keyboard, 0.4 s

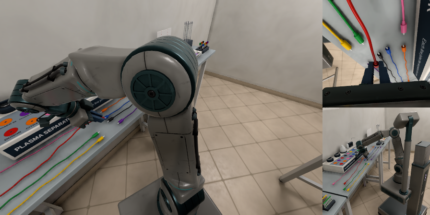R -256 385 344, 31 85 43, -56 -20 80, 11. Base. Camera 451, 0 69 73, 100 0 0

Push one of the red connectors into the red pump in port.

> a28 r34 s6 k5 e13 j20 x11
